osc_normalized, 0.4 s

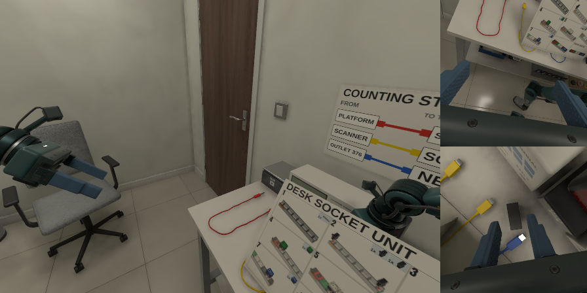R 449 -438 114, 32 -2 -95, -3 -100 1, 35. L 455 225 342, 15 -74 -66, -88 -40 24, 110. Base. Camera 121 -8 564, 91 -8 -41, -9 -100 0

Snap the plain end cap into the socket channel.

[-0.020, 0.010, -0.148, -0.007, -0.006, -0.068, 0.37, 0.000, 0.000, 0.000, 0.000, 0.000, 0.000, -1.00, 0.000, 0.000, 0.000]
